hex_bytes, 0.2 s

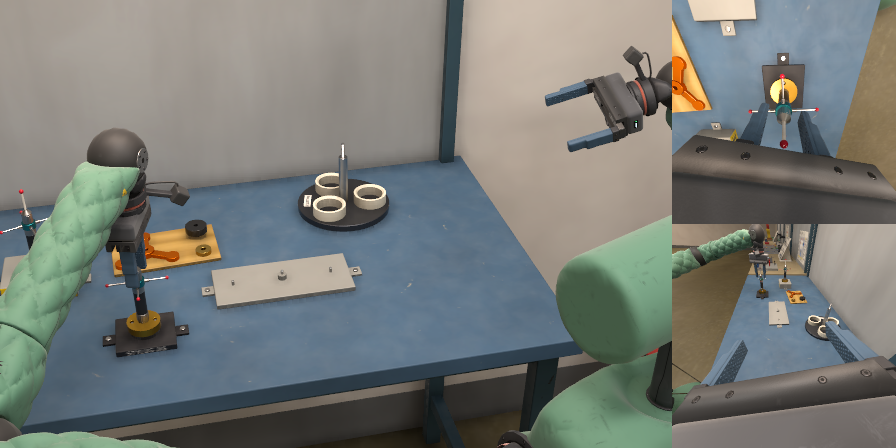R 384 721 1438, -96 28 -9, -16 -26 95, 110. L -335 865 1210, 0 100 0, -4 0 -100, 42. Camera 1863, -1 54 84, 100 1 0

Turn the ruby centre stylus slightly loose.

7FF8007FD7FF8008000007FC7F5802800800801FB9
